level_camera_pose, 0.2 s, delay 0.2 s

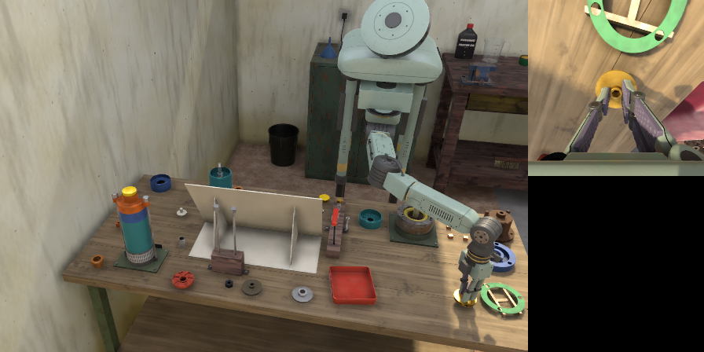R 633 1089 1043, 0 100 0, 31 0 -95, 19. Base. Camera 1142, 0 53 85, 100 0 0
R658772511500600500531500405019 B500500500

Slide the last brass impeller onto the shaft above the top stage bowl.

R658772511500600500530500405014 B484472500
